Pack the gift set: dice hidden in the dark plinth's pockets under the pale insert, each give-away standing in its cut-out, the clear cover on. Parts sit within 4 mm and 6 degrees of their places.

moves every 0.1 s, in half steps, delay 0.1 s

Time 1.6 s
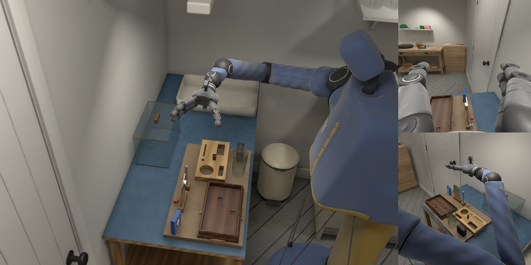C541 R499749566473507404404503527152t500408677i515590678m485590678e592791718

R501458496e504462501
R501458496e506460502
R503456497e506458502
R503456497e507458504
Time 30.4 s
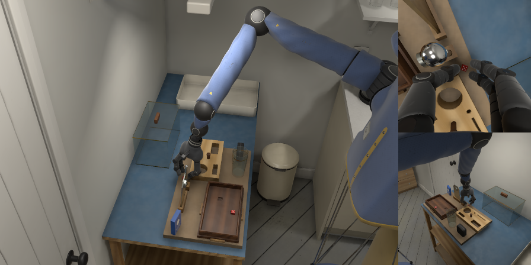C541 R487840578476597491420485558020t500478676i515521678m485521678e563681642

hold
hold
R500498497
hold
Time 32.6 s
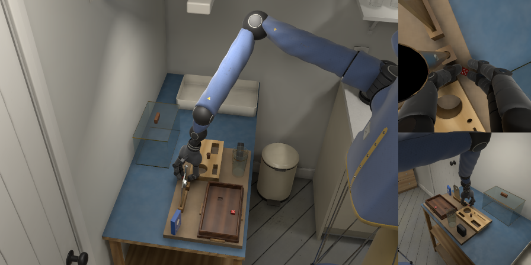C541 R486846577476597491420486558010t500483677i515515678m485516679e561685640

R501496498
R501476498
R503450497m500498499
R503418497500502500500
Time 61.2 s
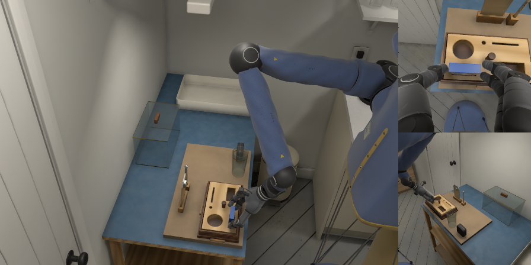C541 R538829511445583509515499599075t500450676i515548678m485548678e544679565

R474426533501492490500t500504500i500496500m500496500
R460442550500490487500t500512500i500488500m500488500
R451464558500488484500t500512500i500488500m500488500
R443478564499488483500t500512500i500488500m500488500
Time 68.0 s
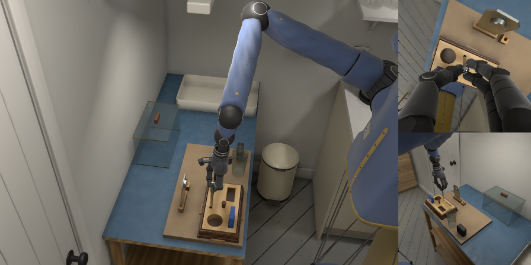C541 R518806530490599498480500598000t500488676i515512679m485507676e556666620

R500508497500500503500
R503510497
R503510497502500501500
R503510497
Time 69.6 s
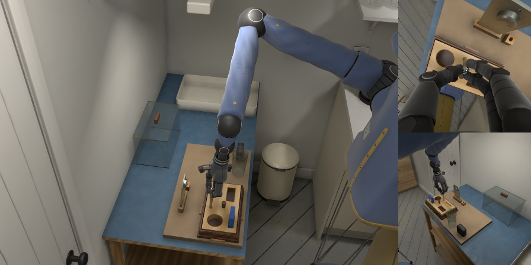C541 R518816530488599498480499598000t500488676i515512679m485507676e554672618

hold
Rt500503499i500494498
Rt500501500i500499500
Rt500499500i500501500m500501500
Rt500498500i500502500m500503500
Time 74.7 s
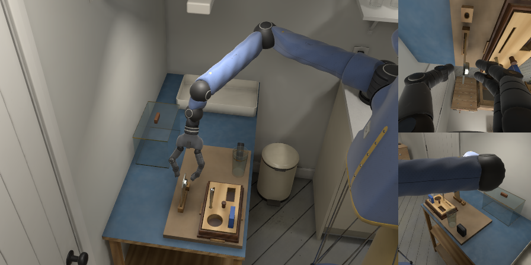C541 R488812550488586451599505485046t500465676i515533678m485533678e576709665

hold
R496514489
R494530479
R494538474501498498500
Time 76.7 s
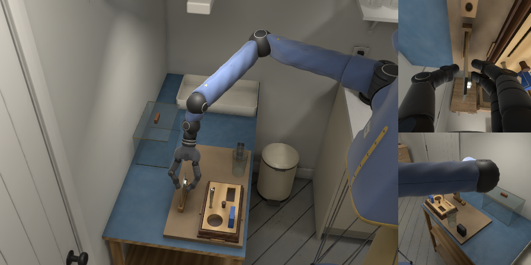C541 R486823544489586451599505486023t500477676i515523678m485522678e571716659

Rt500504500i500496500m500495500
Rt500504500i500496500m500495500
Rt500504500i500496500m500495500
Rt500504500i500496500m500495500
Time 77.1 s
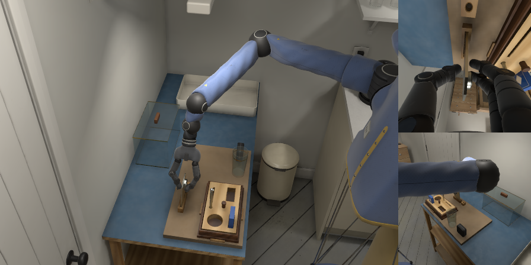C541 R486823544489586451599505486013t500482676i515519678m485516678e571716659

Rt500504500i500496500m500495500
Rt500504500i500496500m500495500
Rt500504500i500496500m500495500
Rt500499500i500495500m500500499
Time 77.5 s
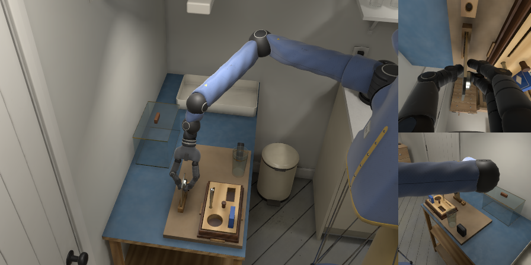C541 R486823544489586451599505486004t500486676i515515678m485511678e571716659

Ri500495500m500500499
Ri500495500
Rt500509497i500497498m500493498
Rt500517493i500492496m500488496
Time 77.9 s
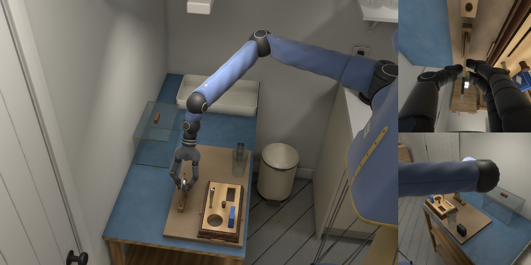C541 R486823544489586451599505486003t500485677i515510678m485510678e571716659

Rt500522489i500487493m500485493
Rt500520490m500485493
Rm500484493
Rt500519491i500486494
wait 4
R501496498
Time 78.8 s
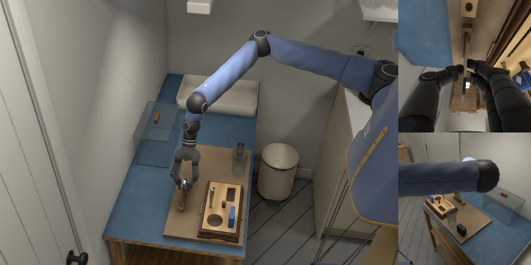C541 R486823544489586451599505487000t500488676i515510678m485509678e571716659

hold
hold
R501474498
R503446500
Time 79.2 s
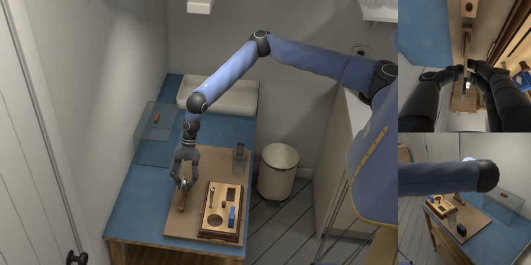C541 R486823544489586451599505487000t500488676i515510678m485509678e571716659

R504414498
R510394498
R534396500e520444523
R560420507500500497500e531456532
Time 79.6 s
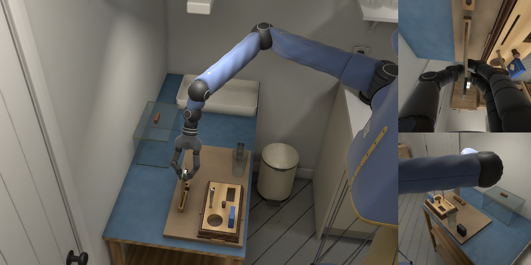C541 R488805544488586451599505486000t500488676i515510678m485508678e573708661

R586464510500500494500e539482541
R600504512e545510546
R603528512498498496500e546522547
R596536511498498493500
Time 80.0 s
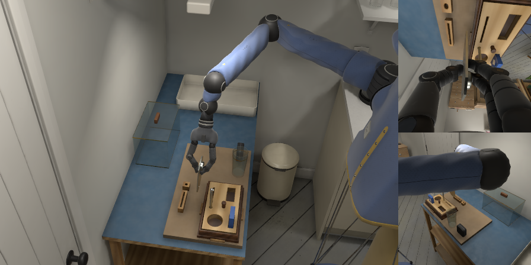C541 R507800547490587451599503486000t500488676i515510678m485509678e581703670

R566540506
R533542502
R511524499
R504506498
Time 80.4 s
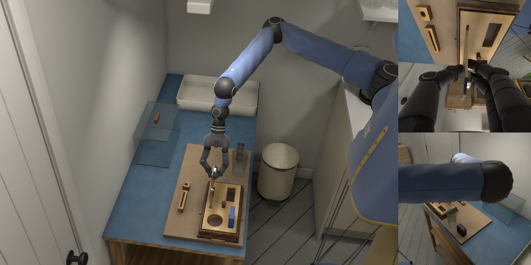C541 R518809548493586450599501487000t500488676i515510678m485509678e587708676

hold
hold
R503498497500498500500
R502502494500496500500
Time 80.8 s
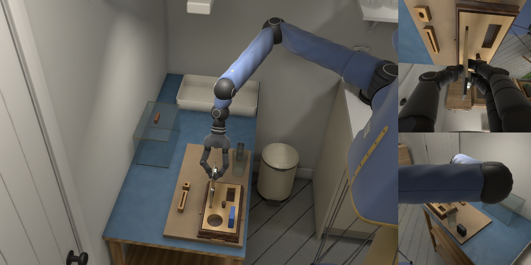C541 R518810549493586450599500487000t500488676i515510678m485509678e587709676

R502506494501494498500
R503506497501494498500
R503506497
R504506498
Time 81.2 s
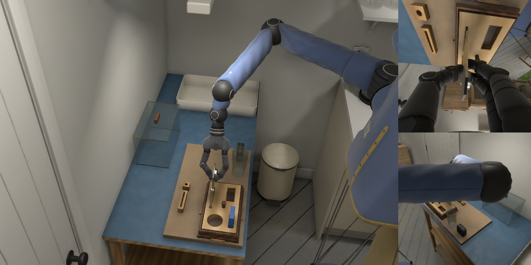C541 R519812548496587450600500491000t500488676i515510678m485509678e586709675

R504506498
R501508498
R501508498
R501508498
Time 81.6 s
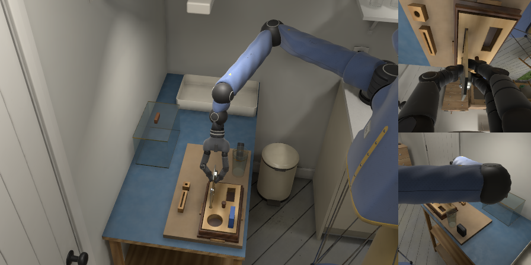C541 R519814548496587450600499491000t500488676i515510678m485509678e586711675

R501506498
R501506498t500518491i500486493m500483492
R503506497
R503506497
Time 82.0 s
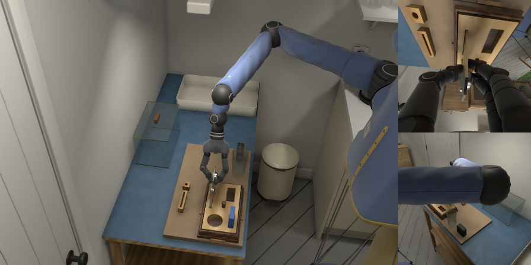C541 R519816548496587450600499491000t500488676i515510678m485508678e585712674

R501508498e500504500
R501508498e498502499
R501506498
R503502497
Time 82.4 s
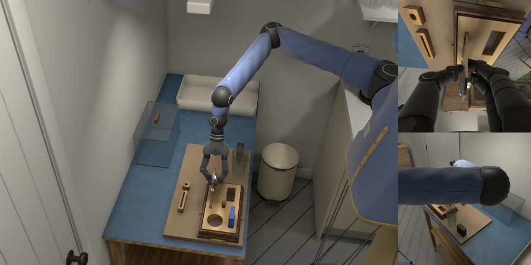C541 R519819548496587450600500491000t500488676i515510678m485508678e585713674

hold
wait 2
R503500497t500511495i500491496m500490495
Rt500502499i500498499m500498499
Rt500499500i500501500m500501500
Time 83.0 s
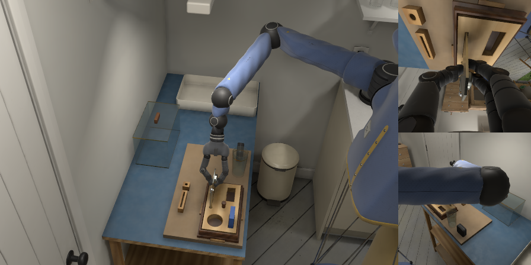C541 R519820548496587450600500491000t500488676i515510678m485508678e585714674

Rt500498500i500502500m500502500
Rt500497500i500503500m500503500
Rt500494500i500506500m500508500
Rt500485500i500514500m500516500
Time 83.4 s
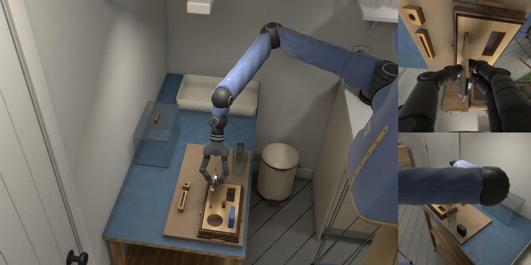C541 R519820548496587450600500491005t500485676i515513678m485512678e585714674

Rt500481500i500519500m500520500
Rt500486500
Ri500509500
hold
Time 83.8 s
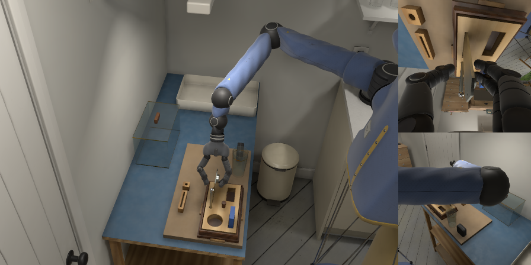C541 R519820548496587450600500491042t500466676i515531678m485531678e585714674

hold
Rm500501500
hold
R501498498
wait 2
R490496499
R480496499
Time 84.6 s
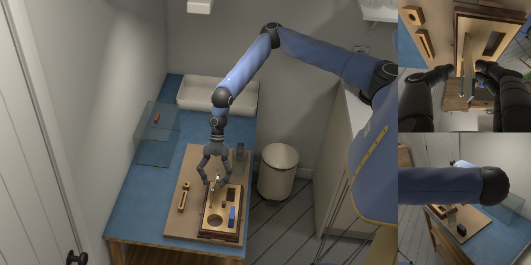C541 R519820548496587450600500491046t500465676i515533678m485533678e585714674

R482498500
R489498501
R494498500
R496496499
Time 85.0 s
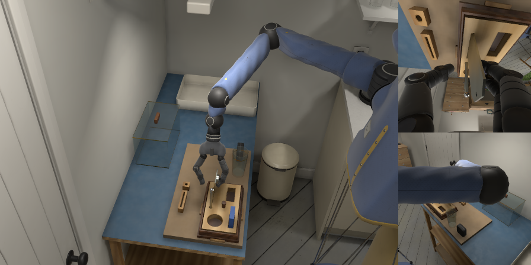C541 R515820549496587450600499491046t500465676i515533678m485534678e584714673

R497498497
R494498498
R494498498
R496498499
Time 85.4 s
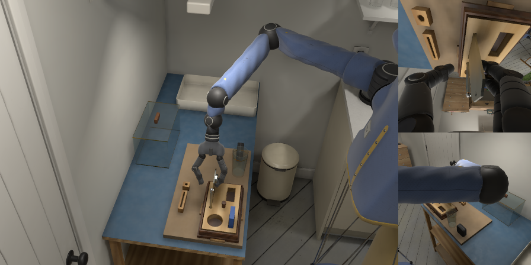C541 R514820549496587450600500491046t500465676i515534678m485534678e583714672

R496498499
R496496499
R496496499
R497498497
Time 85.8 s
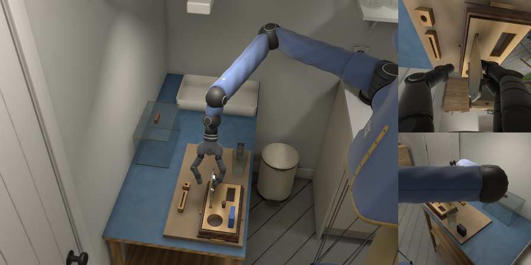C541 R512820549496587450600500491046t500465676i515534678m485534678e583714672

hold
hold
R504496498
R510496498
R520498496
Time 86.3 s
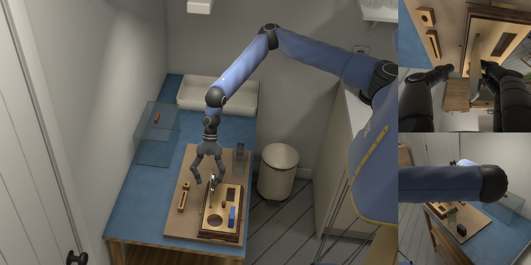C541 R512820549496587450600500491046t500465676i515534678m485534678e582714672

R528498495
R529498493
R529496493
R518498494
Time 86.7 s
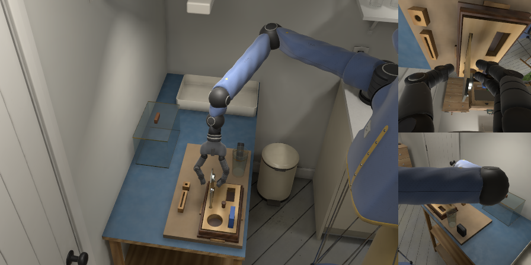C541 R517820548496587450600500491046t500465676i515534678m485534678e584714673

hold
hold
hold
R514496496
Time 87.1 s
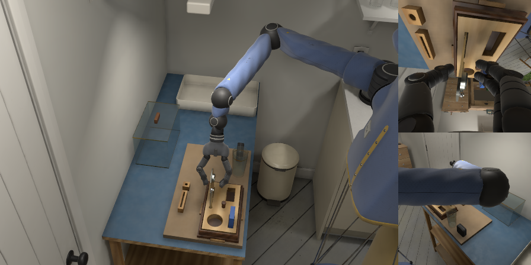C541 R519820548496587450600500491046t500465676i515534678m485534678e585715674

R522496495
R520496496
R511498496
R508498497
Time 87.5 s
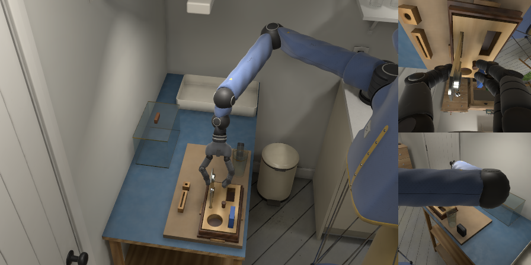C541 R522820548496587450600500491046t500465676i515534678m485534678e586715675

R508498497
R508498497
R508498497
hold
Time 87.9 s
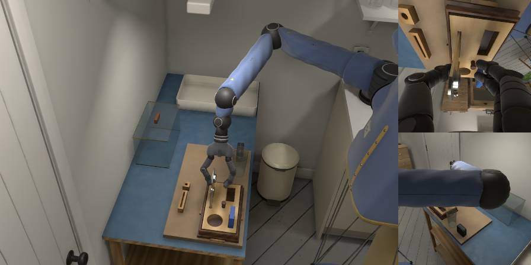C541 R523820547496587450600500491046t500465676i515534678m485534678e587715675

R501496498
R498496499
R496498499
R491498498
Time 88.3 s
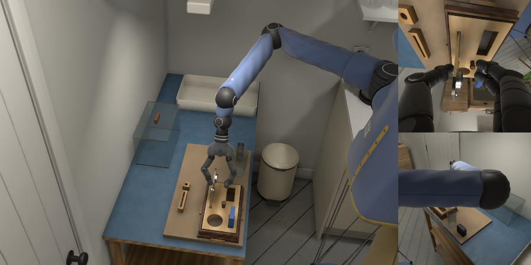C541 R523820547496587450600500491046t500465676i515534678m485534678e587715676

R487498500
R483496501
R482496500
hold
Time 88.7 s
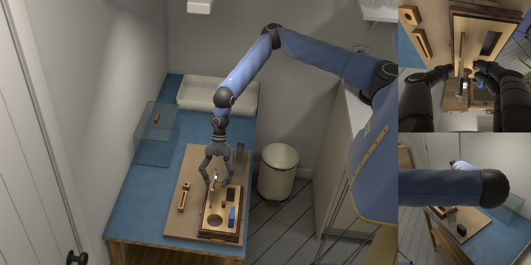C541 R520820548496587450600499491046t500465676i515534678m485534678e586715675

hold
R503498497
hold
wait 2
R501476498
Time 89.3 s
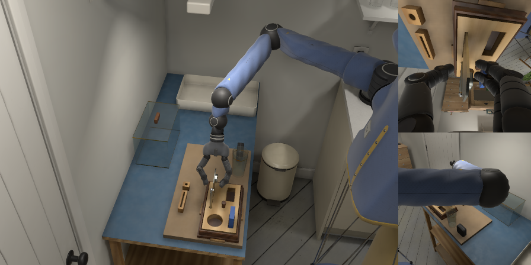C541 R519820548496587450600500491046t500465676i515534678m485534678e585715674

R503450500
R507422504503496503500
R512412510507490504500t500495500i500504500m500505500
R520424520512480508500t500487500i500513500m500513500
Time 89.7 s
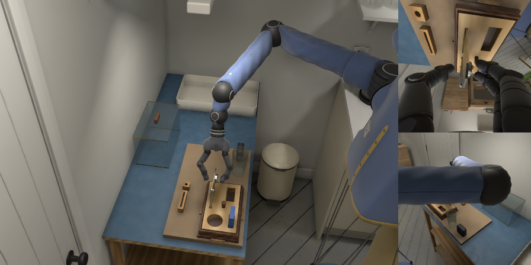C541 R519811549496587451600500492046t500465676i515534678m485534678e586710675

R529448528516472509500t500480500i500520500m500520500
R534470531521470510500t500484500i500517500m500517500
R532484533522470511500
R532496530521470510500t500496500
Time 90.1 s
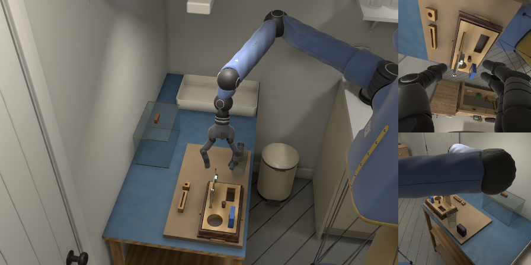C541 R525799555497591460599508509082t500447677i515551678m485552678e588699676

R532500530521468510500
R532502530522468511500e501468496
R532500530522470511500e501466493
R532502530521470510500
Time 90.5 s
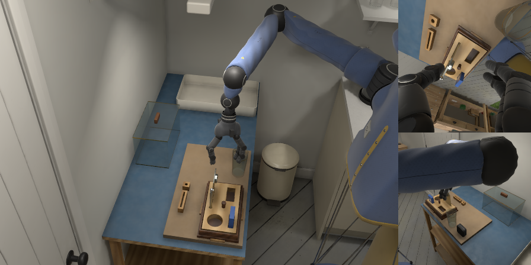C541 R531799562496596473593513533089t500443677i515555678m485555678e588692676

R531500529521470510500
R532504530522470511500
R532502530521470513500
R532502530521470513500
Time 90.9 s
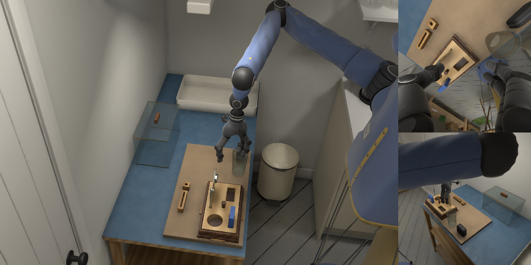C541 R538800569493599486582514555089t500443677i515555678m485555678e588687674

R534502531521472510500
R534502531521472510500e504482498
R532502530521470513500e506478500
R535502530521470513500e505462494
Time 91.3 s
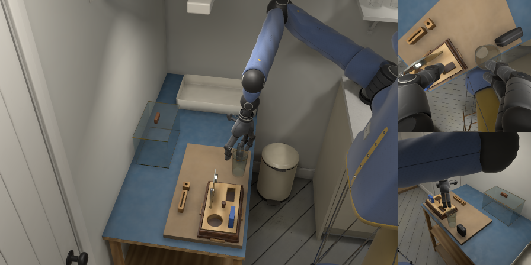C541 R544801577486599498567511573089t500443677i515555678m485555678e589683675

R536502531522470511500e504458493
R534504531521472510500e504476495
R529510530518474510500e506500502
R518522526515482507500
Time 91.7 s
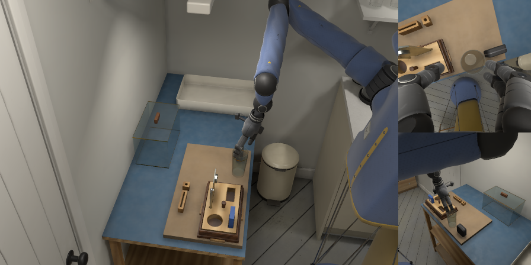C541 R551803585477597508548504587089t500443677i515555678m485555678e590676673

R507530516509488505500
R500522506
hold
hold
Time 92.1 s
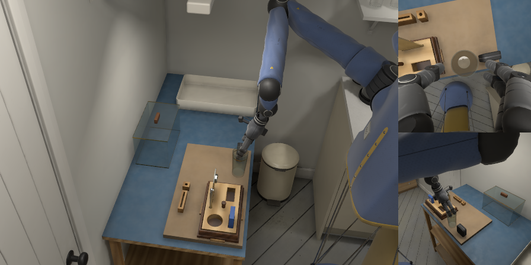C541 R553808589472595512539500592089t500443677i515555678m485555678e589680674

hold
hold
R500514497
R497530497
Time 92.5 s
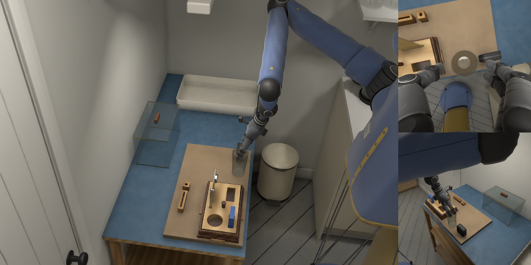C541 R553808589472595512540500592089t500443677i515555678m485555678e589679673

R496536499
R494532500
R494528500
R494526500e500520503
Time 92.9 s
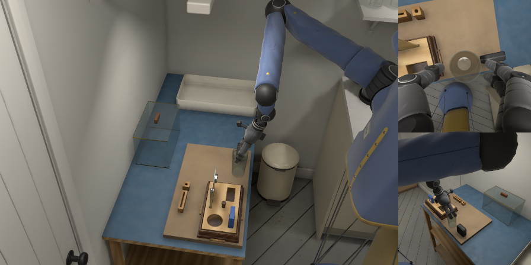C541 R551815589472595512540500592089t500443677i515555678m485555678e587685673

R498514499e503512505
hold
hold
Rt500504500i500496500m500496500
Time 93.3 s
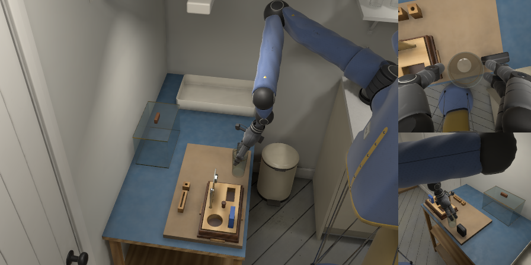C541 R550819590472595512540500592089t500443677i515555678m485555678e586687673

Rt500505500i500495500m500495500
Rt500505500i500495500m500495500
Rt500505500i500495500m500495500
Rt500505500i500495500m500495500
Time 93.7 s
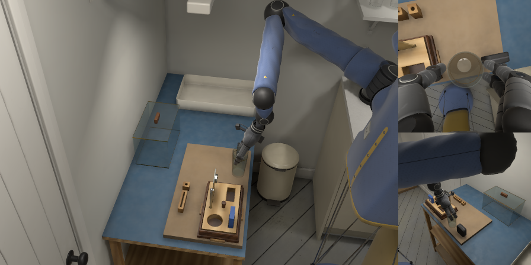C541 R550819590472595512540500592081t500447677i515551678m485551678e587687673

Rt500505500i500495500m500495500
Rt500505500i500495500m500495500
Rt500505500i500495500m500495500
Rt500505500i500495500m500495500
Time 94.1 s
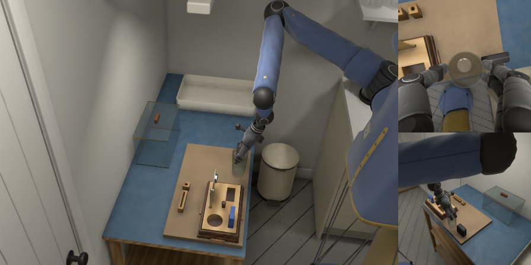C541 R550819590472595512540500592069t500453677i515545678m485545678e587687673

Rt500501500i500501500m500495500
Rt500505499i500496500m500496500
Rt500512498i500491499m500492499
Rt500517497i500487498m500488498
Rt500516497
Rt500517497i500486498m500486498
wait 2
R501476498
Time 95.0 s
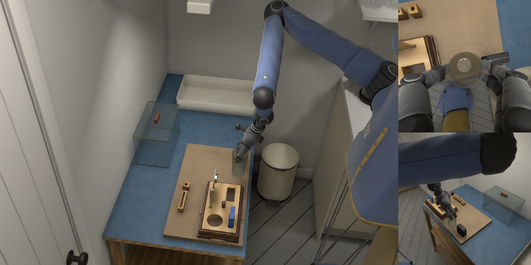C541 R550819590472595512540500592062t500457677i515542678m485542678e587687673

R501450496
R499420492
R497400485e521432497
R492392469e511422484
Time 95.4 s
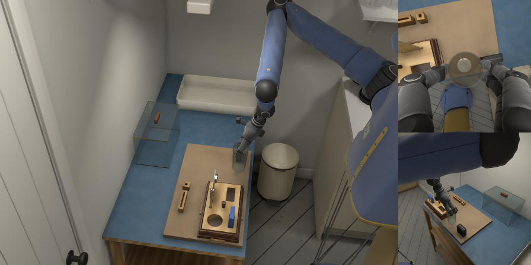C541 R550807589471595512540500592062t500457677i515542678m485542678e589682674

R487396454e497426466
R475408437e481434452
R471420423e468434433
R468436412e464416413
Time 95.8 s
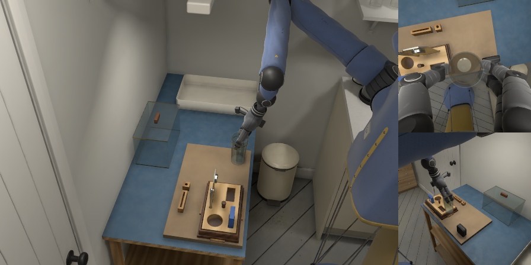C541 R546787579471595512540500592062t500457677i515542678m485542678e587665666

R467448403e462414399
R467452400e467412390
R467456400e472430397
R465456402e472456410
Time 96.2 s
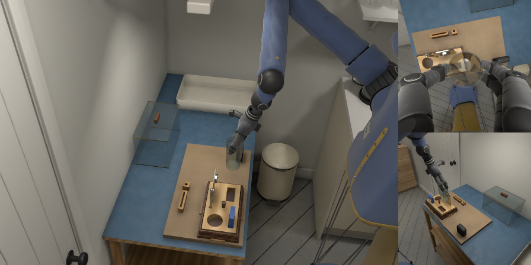C541 R539777559472595513540499592062t500457677i515542678m485542678e579646643

R467460403e471478420
R465462402e470484421
R465472399e467490416
R464486395499498502500e463500411
